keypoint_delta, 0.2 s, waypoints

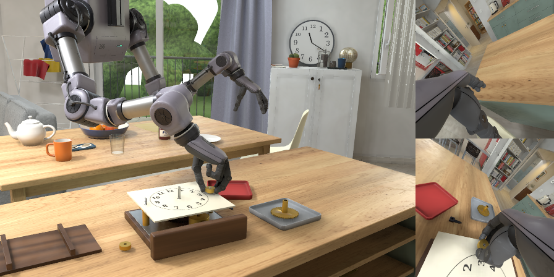R 14 359 982, -1 100 -1, 100 1 9, 17, tips 16 31 124, 22 62 125, 5 62 125, -12 41 57, -27 38 53. L 178 276 1680, 0 100 0, -95 0 30, 96, tips 15 12 123, 26 -105 124, 5 -106 125, -16 -106 122, -40 -102 103. Base. Camera 1301, 1 23 97, 100 -2 0

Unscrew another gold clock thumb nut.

R499499497520500494484500509t501522492i499490497m500489495r500501498l500500500 L500500500 B500500500
